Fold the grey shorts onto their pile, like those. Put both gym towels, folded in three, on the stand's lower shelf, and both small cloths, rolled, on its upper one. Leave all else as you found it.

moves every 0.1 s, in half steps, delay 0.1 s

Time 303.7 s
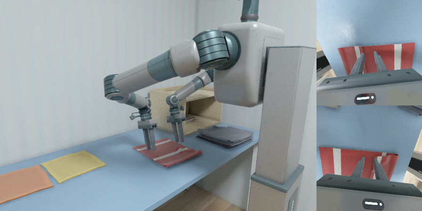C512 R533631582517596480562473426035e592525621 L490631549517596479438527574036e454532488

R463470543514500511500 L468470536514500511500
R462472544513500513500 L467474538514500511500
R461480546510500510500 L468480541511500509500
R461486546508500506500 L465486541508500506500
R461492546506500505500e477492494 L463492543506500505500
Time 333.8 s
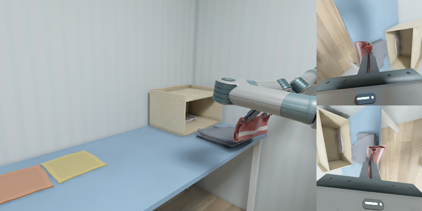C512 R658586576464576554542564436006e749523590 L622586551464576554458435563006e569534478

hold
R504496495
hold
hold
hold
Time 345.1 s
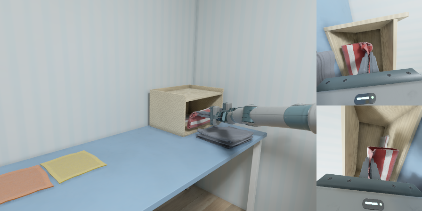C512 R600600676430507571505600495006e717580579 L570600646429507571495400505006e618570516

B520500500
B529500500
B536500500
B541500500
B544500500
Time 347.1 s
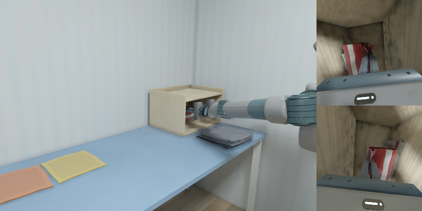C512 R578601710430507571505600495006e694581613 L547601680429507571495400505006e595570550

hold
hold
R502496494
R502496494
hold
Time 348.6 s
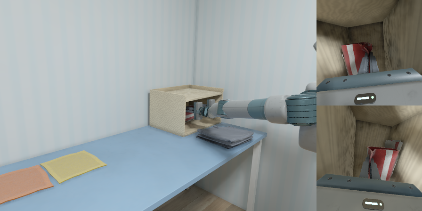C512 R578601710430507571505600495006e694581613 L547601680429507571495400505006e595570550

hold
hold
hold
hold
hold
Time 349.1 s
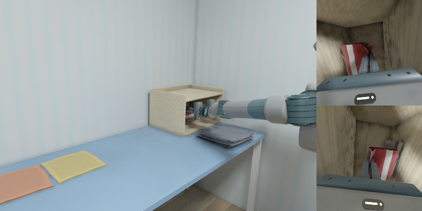C512 R578601710430507571505600495006e694581613 L547601680429507571495400505006e595570550

hold
hold
hold
hold
hold
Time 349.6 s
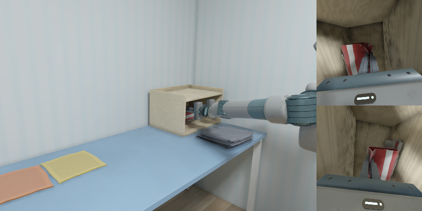C512 R578601710430507571505600495006e694581613 L547601680429507571495400505006e595570550

hold
hold
hold
hold
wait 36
R505512491497500498500 L505514491497500498500
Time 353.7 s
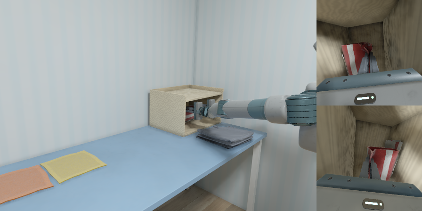C512 R578601710430507571505600495006e694581613 L547601680429507571495400505006e595570550

R507530488492500491500 L507534488493500492500
R511540483487498487500 L511546483487500487500
R513540480482498483500 L513544480482500483500
R519538479481500479500 L517540478479500481500
R522540476479500478500 L520538475479500478500
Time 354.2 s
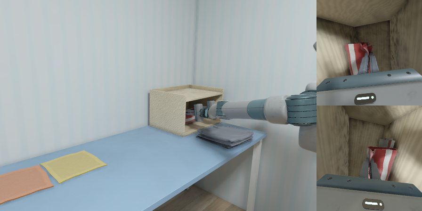C512 R579608708430517570512599488006e696578615 L549608678430517569488402512006e594570549

R524540476477500477500 L524536473477500477500
R527542476476500476500 L525536472477500477500
R527540473476500476500 L525534472477502477500
R529538470474500474500 L527534470477502477500
R532538469474500474500 L525534469477500477500
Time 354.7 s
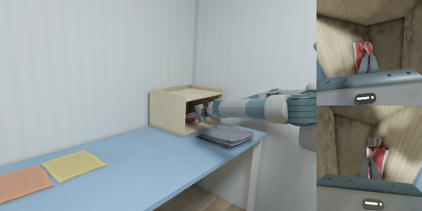C512 R584616704434537565526593473006e699563619 L553616673435538565473408527006e588568547

R532534469476500476500 L528534468477500477500
R533534468476500476500e466430491 L529534467476500476500e500488503
R535534466476502476500e469444491 L530532465476500476500e503490505
R534534463476502476500e478462493 L530532465477500477500e502490504
R533532462477500477500e487484494 L530530465479500478500e503498505
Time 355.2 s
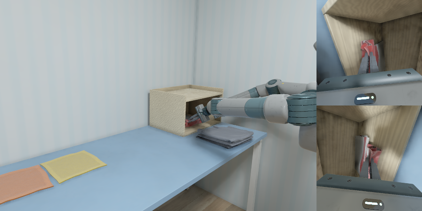C512 R590623699442558558541582459006e696548620 L559623667443559557459419542005e584566546

R525524469484500482500e493496497 L521522473484500485500
R515512478
hold
R502500491497500498500
L501496496498500499500
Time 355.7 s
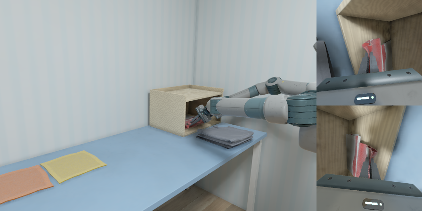C512 R593627695448568552548574452006e695545619 L563627664448568552452426548005e583565545

hold
hold
hold
hold
R507504491497500498500 L503506493497500498500
R512512484495500496500e505518504 L510512487497500495500
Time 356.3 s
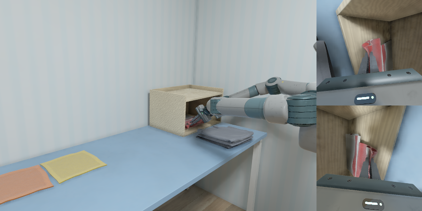C512 R593627695448568552548573452006e695545619 L563627664448568552452427548005e584565546

R515518481495500493500e507524501 L512518484495500493500
R515518481493500492500e509530502 L514518483495500493500
R511512486e503522500 L508514486
L505506491497500498500
L502500494
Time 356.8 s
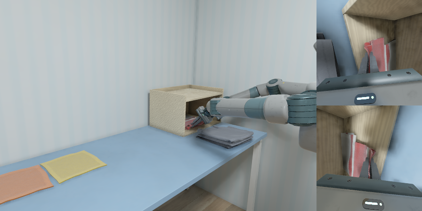C512 R595631692451572549551570449006e697547620 L565631662451572550449430550005e583566545

R502498494
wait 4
R501500496 L500498497
R501502496 L498500499
hold
L500498497
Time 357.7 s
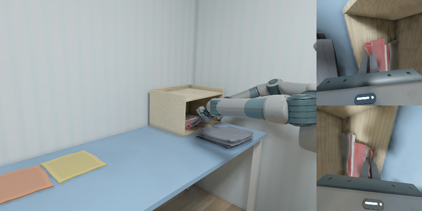C512 R595631692451572549551569449006e697548620 L565631662451572549449430551005e584566545

hold
hold
hold
R502498494500500500510 L501498496500500500510
R503498493500500500509 L502498494
hold
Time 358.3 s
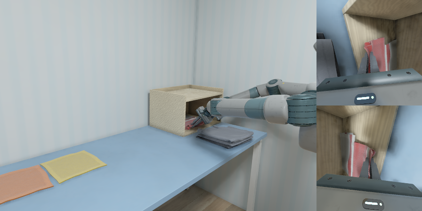C512 R595632692451572549551569449009e697548620 L565631662451572549449430551016e584566545

R505496494500500500507 L502498494500500500507
R505496494 L503498493
R507496491500500500504 L506496492500500500504
R512496482e515504504 L512496484
R520494475e528506510 L520494478
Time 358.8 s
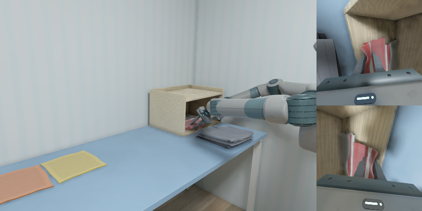C512 R596632692451572549551569449027e698548620 L565631661451572549449431551026e583566545

R527488470e538500513 L525488472
R528482468502500501500 L529482470
R529476467 L528476468502500501500
R528470468503500502500 L527472470
R525466472 L525468472503500502500
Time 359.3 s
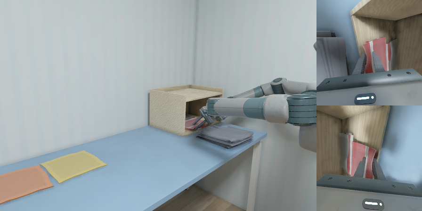C512 R601630687451572549551570449027e706545623 L570629656451572549450430551026e579565542

R522466472 L522466472
R522462476502500501500 L522462476503500502500
R519458477503500502500 L517460478
R519458479503500502500 L516458480503500502500
R516458480502500504500 L516456480
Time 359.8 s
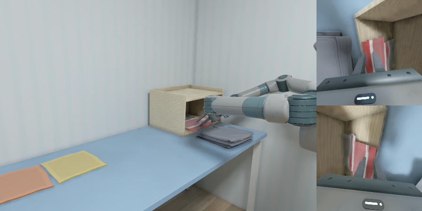C512 R606623682450570551550571450027e715540625 L575622651450570551451428549026e574561540

R515456481502500504500 L518456481503500502500
R516458480503500502500 L517456482
R516456480503500502500 L515456481503500502500
R515458481503500502500e520476501 L515458481503500502500e493476499
R511468486 L510470485
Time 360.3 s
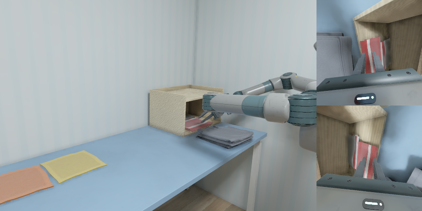C512 R609614679448568552548573452027e722536625 L578614648449568552452427548026e572557539

hold
hold
hold
hold
hold
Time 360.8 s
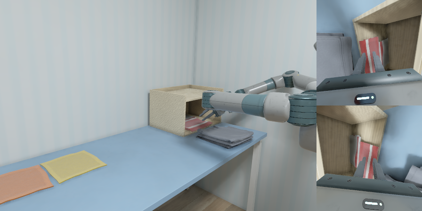C512 R611611677448567552547574452027e724534625 L580610647448567553453426547026e571555538

hold
R497496498
hold
hold
R500498497
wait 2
R500494497 L500494497
R500486497e493492499 L500486497e505492504
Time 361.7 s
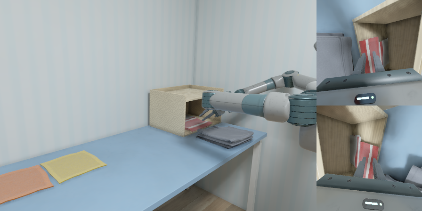C512 R610611677448567552547574452027e724534625 L580610647448567553453426547026e571555539

R500472497e493478499 L500472497e505478504
R501456496e493462499 L501456496e505462504
R501442496e494452501 L501442496e505452504
R501432496e496444499 L501432496e505444504
R500434497e493444499 L500434497e505444504
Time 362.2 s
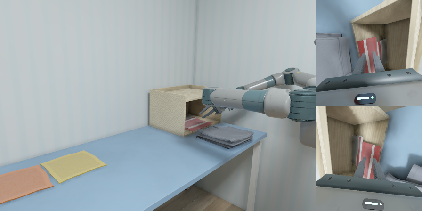C512 R610605677448567552547574453027e724528625 L580604647448567553453426547026e571549539

R500436497e493444499 L500438497e505446504
R500440497e493446499 L500442497e505448504
R500442497e493448499 L500442497e505448504
R500444497e493450499 L500442497e505448504
R500448497e493452499 L500446497e505452504
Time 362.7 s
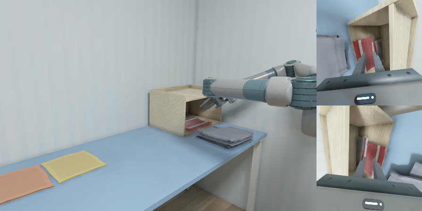C512 R610592677448567552547574452027e724515625 L580591647448567553453426547026e571537539

R500448497e493452499 L500448497e505454504
R500448497e493454499 L500450497e505454504
R500448497e493456499 L500450497e505456504
R501452496e493458499 L499452494e505458504
R501452496e493458499 L499452494e505458504
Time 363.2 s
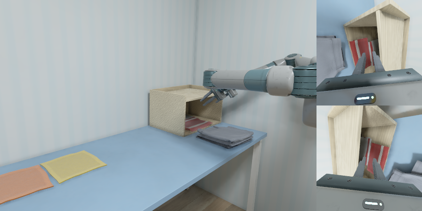C512 R610581677448567552547574452027e724505625 L580581647448567553453426547026e571526539

R501452496e493458499 L498452496e505458504
R500456497e492462501 L500456497e505460504
R500466497e489468501 L500466497e507466503
hold
hold
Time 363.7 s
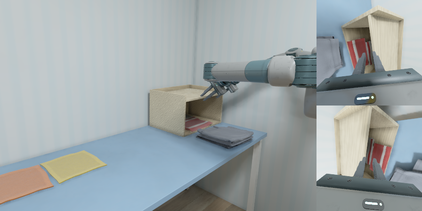C512 R610572677448567552547574452027e724496625 L580572647448567553453426547026e571517539

hold
hold
hold
hold
R500498490498500499500 L499500492498500499500
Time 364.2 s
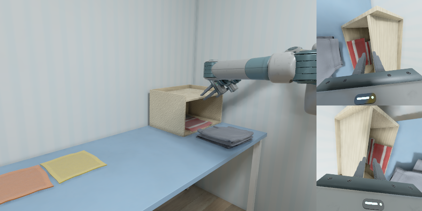C512 R610572678448567552547574452027e724495625 L580571647448567553453426548026e571516539

R501520470491504493500 L500520477491502493500
R501544444480506484500 L501544457480506484500
R500562426473508476500 L502562443472508478500
R498568416470508473503 L501570434469508475503
R500570413468508472500 L504572434467510474500
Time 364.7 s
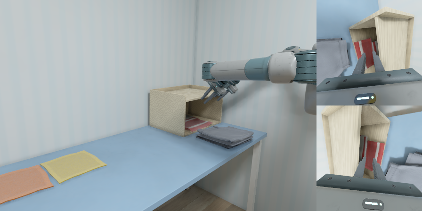C512 R611579669456577546552564443027e720494625 L580579641455577546448436557026e568517536

R502570412467510474500e432510486 L506570435468510472500
R505570414467510474500 L506570435468510472500
R503568413467510474500 L505570433467508474500e487528484
R503568413468508472500 L505568433467508474500e490528484
R502568412468508472500 L505566433467510474500e493528487
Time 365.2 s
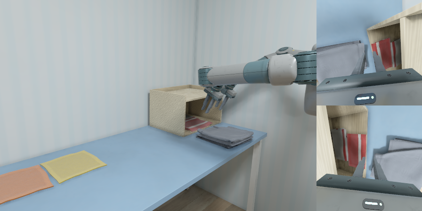C512 R611594652474592529557539428030e707496622 L581594627474592529443461572029e563523531

R504568411467510474500 L505568433467510474500e497532490
R504566411467510474500 L505566433467510474500
R504564411467510474500 L505566433467508474500
R503560416469508475500 L507562437470508473500
R502542440478506483500 L506542454479506481500
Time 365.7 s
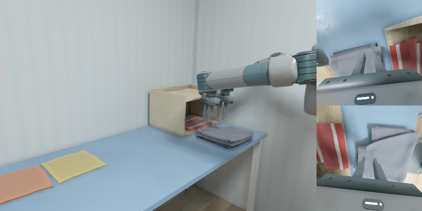C512 R611608634494600507557510418030e694505619 L582608614493600507443491582029e561529528

L504522473
R503506487
hold
hold
hold
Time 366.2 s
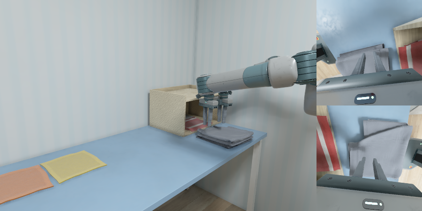C512 R611613629500600500555500417030e689510617 L582613609500600500445500583029e561533527

hold
hold
R502498501 L500498500
hold
hold
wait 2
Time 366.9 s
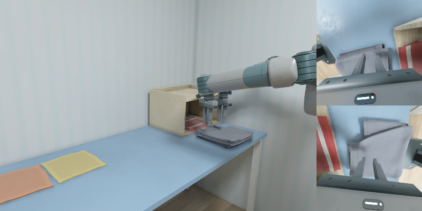C512 R611613629500600500555500417030e689511617 L582613610500600500445500583029e562533527

B500503501
B500511503
B500523505
L497500495500500500500 B500536508
B500547511
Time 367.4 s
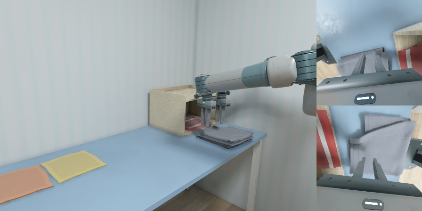C512 R605613625499600500556500417030e684511614 L576613606499600500444500583029e557533524

L493500492 B499555513
B499560514
B499563515
B499564515
B499563515
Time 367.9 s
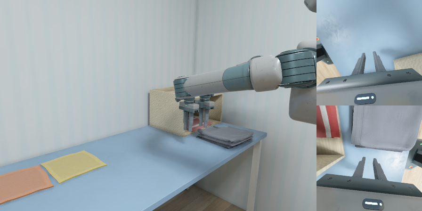C512 R571613601500600500560500420030e653510596 L543613580500600500440500580029e531533500

B500560514
B500553513
B499544511
B499534508
B500523505
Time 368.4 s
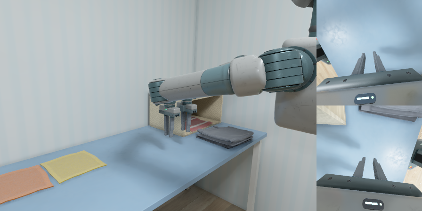C512 R540613578500600500564500423030e622510577 L513613556500600500436500577029e505533474

B500511503
B502504501
B506506501
B510514501
B514521502
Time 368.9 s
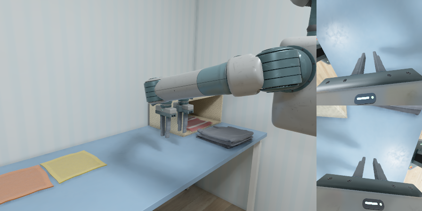C512 R535613576499600500565500424030e614511572 L509613553499600500436500576029e498533469

B519528502
B523534503
B527539504
B530542504
B533546504
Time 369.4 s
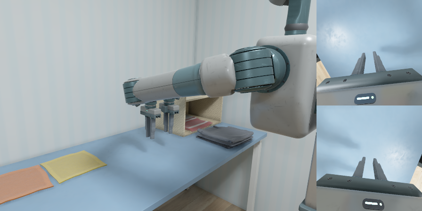C512 R512613572500600500566500425030e593511570 L485613549500600500434500576029e479533465

B535550505
B538554506
B539556506
B540558505
B541558506
